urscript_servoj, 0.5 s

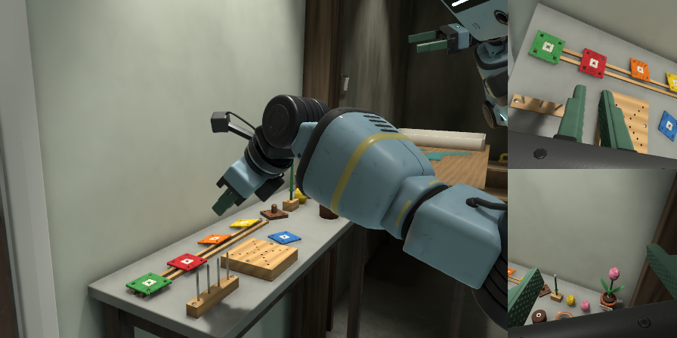R joints 76 76 20 142 -96 79 23, 387 -320 480, 94 29 -18, 33 -90 30, 110. L joints 59 68 -14 110 -111 66 29, 576 412 166, 68 -21 -70, -5 -97 25, 15. Torso joints 362. Camera 234 955 362, 46 -86 -21, -88 -47 1
servoj([1.3322, 1.3333, 0.3505, 2.4708, -1.6781, 1.3708, 0.4065]) # right
rq_move(0) # right
servoj([1.0236, 1.1804, -0.2521, 1.9241, -1.9296, 1.1490, 0.5040]) # left
rq_move(219) # left
set_torso([0.362])

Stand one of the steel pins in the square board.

servoj([1.3275, 1.3264, 0.3558, 2.4729, -1.6803, 1.3752, 0.4047]) # right
servoj([1.2602, 1.0247, -0.5340, 1.8769, -2.2336, 1.4777, 0.7045]) # left
set_torso([0.363])
